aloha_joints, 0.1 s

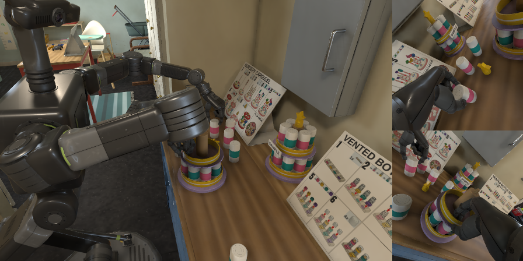R joints 112 10 -111 127 53 -93 127, 396 6 138, 17 -2 -99, 98 -8 17, 13, tips 15 33 123, 25 61 125, 7 60 125, -10 42 57, -22 41 51. L joints 94 51 -98 81 103 -46 -21, 595 250 98, 0 0 -100, -71 71 0, 24, tips 15 -18 125, 15 -72 126, 7 -44 75, -10 -40 66, -22 -39 59. Torso joints 236. Base. Camera 277 -700 675, 20 82 -53, 97 -24 -2
[1.646, 0.885, -1.707, 1.405, 1.800, -0.801, -0.367, 0.26, 0.015, -0.018, 0.125, 0.015, -0.072, 0.126, 0.007, -0.044, 0.075, -0.010, -0.040, 0.066, -0.022, -0.039, 0.059, 1.958, 0.169, -1.931, 2.220, 0.932, -1.616, 2.209, 0.13, 0.015, 0.033, 0.123, 0.025, 0.061, 0.125, 0.007, 0.060, 0.125, -0.010, 0.042, 0.057, -0.022, 0.041, 0.051, 0.236, 0.000, 0.000, 0.000]

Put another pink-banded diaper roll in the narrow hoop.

[1.660, 0.889, -1.703, 1.415, 1.798, -0.816, -0.357, 0.08, 0.016, -0.031, 0.123, 0.017, -0.059, 0.123, 0.007, -0.044, 0.072, -0.010, -0.040, 0.063, -0.021, -0.039, 0.056, 1.970, 0.175, -1.915, 2.222, 0.949, -1.618, 2.197, 0.14, 0.015, 0.033, 0.125, 0.024, 0.061, 0.125, 0.006, 0.061, 0.126, -0.010, 0.041, 0.060, -0.022, 0.040, 0.055, 0.236, 0.000, 0.000, 0.000]
